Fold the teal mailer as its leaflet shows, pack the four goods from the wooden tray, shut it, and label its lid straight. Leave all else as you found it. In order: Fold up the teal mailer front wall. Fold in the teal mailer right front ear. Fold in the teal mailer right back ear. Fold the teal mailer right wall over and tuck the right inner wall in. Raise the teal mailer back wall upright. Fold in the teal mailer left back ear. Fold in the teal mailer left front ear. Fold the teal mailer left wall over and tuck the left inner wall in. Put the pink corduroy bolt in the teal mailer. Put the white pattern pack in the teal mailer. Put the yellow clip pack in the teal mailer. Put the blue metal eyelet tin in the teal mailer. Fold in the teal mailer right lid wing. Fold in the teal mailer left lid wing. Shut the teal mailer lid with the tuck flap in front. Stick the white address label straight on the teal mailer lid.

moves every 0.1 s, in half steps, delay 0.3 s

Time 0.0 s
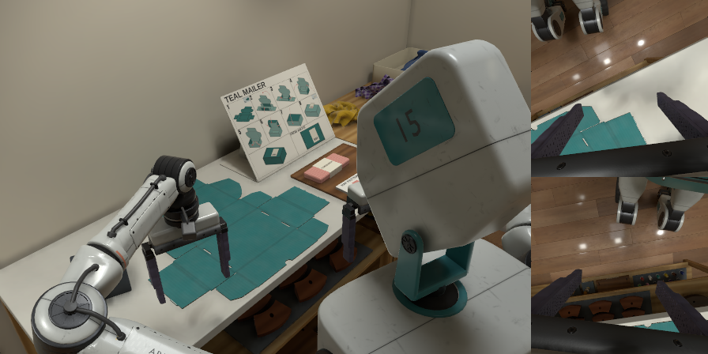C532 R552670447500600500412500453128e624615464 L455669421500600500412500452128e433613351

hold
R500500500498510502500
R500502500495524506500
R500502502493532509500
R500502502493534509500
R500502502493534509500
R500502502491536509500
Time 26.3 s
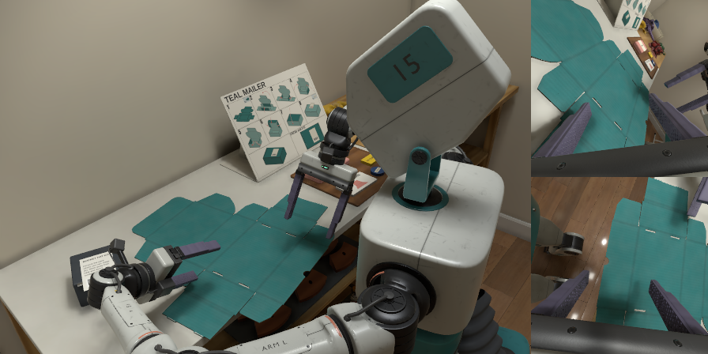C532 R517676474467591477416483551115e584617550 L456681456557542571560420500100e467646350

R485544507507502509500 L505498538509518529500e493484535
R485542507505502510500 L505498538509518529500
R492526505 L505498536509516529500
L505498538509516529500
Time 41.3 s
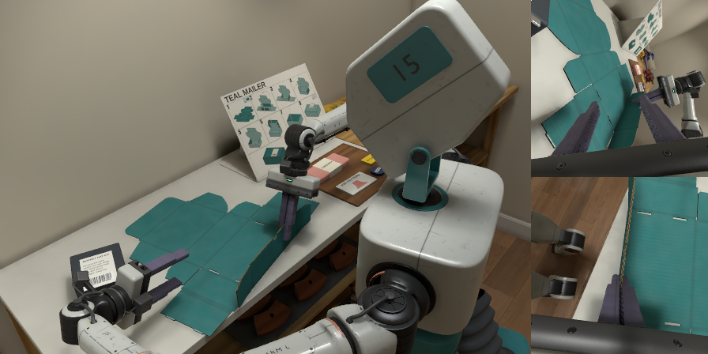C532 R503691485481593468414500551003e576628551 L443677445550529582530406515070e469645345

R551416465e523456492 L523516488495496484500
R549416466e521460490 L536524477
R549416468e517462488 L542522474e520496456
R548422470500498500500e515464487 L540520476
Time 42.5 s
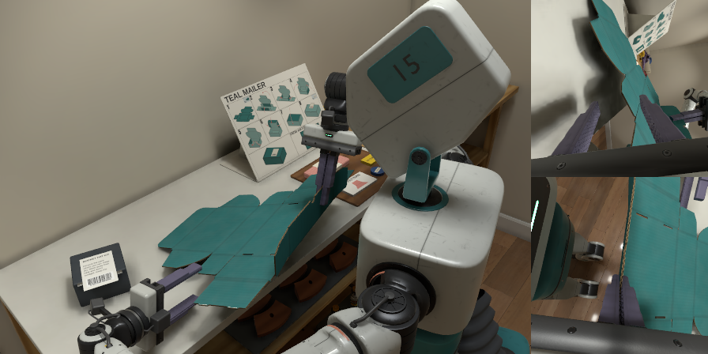C532 R524655471481593468413500550003e586610547 L453683439551526582513403522070e473646336

L524498546515508491500
L533496561517512488500
R500500500 L545498578517514488500
L549498584513516491500
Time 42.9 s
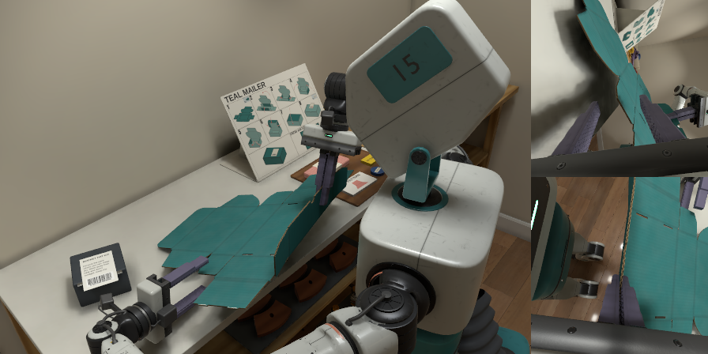C532 R524655471481593468413499550003e585610547 L457683446557515581508401513070e471649341

L545498576509514493500e482518574
L526498546504508498500
L507498515
hold
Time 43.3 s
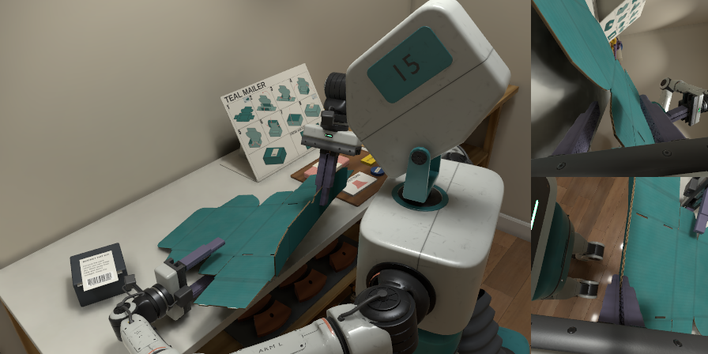C532 R524655470481593468413499550003e585610547 L467682463566501575501400501070e466656355

L500500498500500500460
L500500498500500500460
L500502500500500500460
hold
L500500500
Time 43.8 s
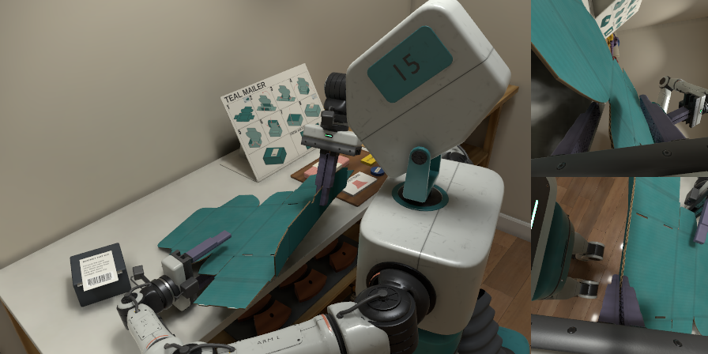C532 R524655470481593468413499550003e585610547 L469682467568500573500400500070e465657361

hold
hold
hold
L500500500500500500460
L500500500500500500460
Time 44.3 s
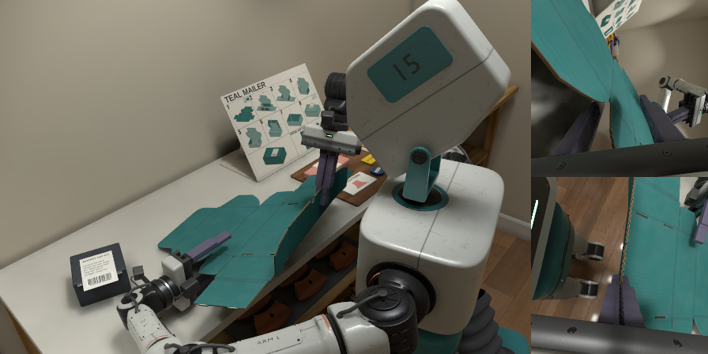C532 R524655470481593468413500550003e585610547 L469682467568500573500400500070e465657361

hold
hold
hold
hold
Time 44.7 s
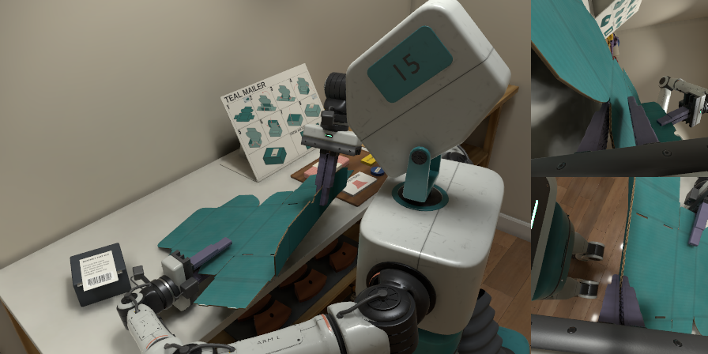C532 R524655470481593468413500550003e585610547 L469682467568500573500400500026e465657361

hold
hold
R502500500 L496502500501498506500
R502518500 L492498503508498517500
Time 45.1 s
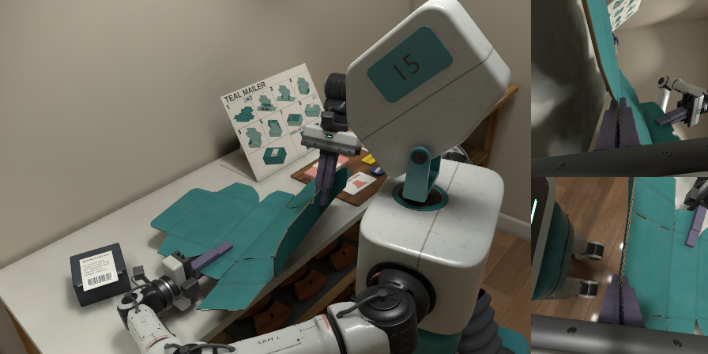C532 R524655471481593468413499550003e585610547 L469682467568499573499400500003e465657361

R502536500 L486494505515498531500
R500542500498500498500 L488494505519498534500
R500544500 L492494505519500534500
R500544500 L496494502519500534500
R502542500 L502494500519500536500
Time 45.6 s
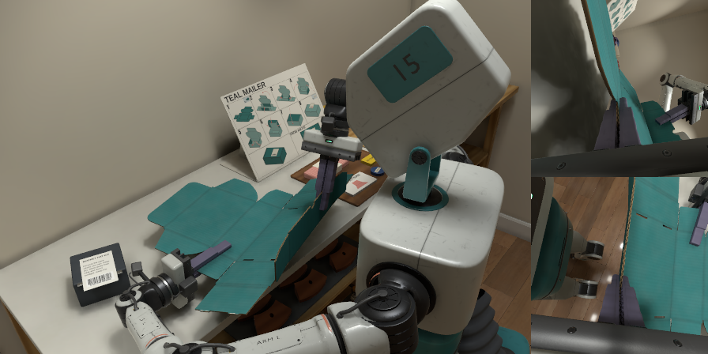C532 R524660470481593468413499550003e585612548 L468681467568502573509401494003e465656361

R500538500 L504498498519500534500
R498534500e500508504 L504504498519500534500
R490530505 L498510500519500534500
R481528510 L490510505519500534500
